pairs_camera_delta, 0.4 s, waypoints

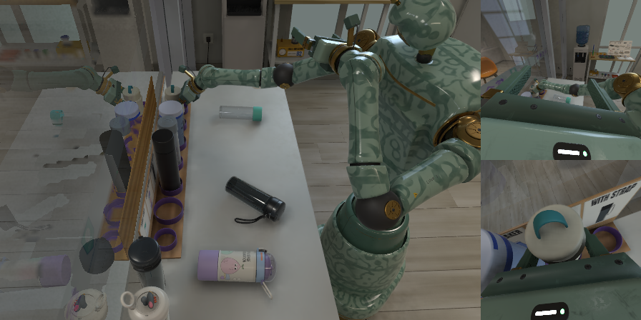R -278 -241 1559, -77 40 50, 10 -69 72, 75. L 191 -314 950, -32 -62 72, 91 0 42, 110. Base. Camera 1074, 2 -71 -70

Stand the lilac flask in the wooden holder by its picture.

R: position x=+0 y=+0 z=+0 rotation rx=+0.1 ry=+0.0 rz=+0.0 grip=+17 | base forward=+0 left=+0 turn_left=+0.0
